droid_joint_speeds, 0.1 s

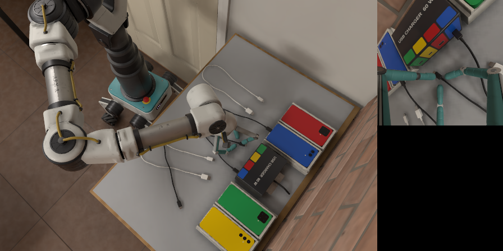R joints 95 49 -95 99 -111 63 44, 668 -159 -7, 45 9 -89, -87 -18 -46, 24, tips 0 -18 167, 16 9 168, -16 9 167. Torso joints 262. Camera 718 -478 955, -24 28 -93, 85 52 -6

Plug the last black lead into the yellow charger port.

[-0.01, 0.00, 0.00, 0.00, -0.01, -0.01, 0.00, 0.86, 0.000, 0.000, 0.000, 0.000, 0.000, 0.000, 0.000, 0.000, 0.000, 0.000]
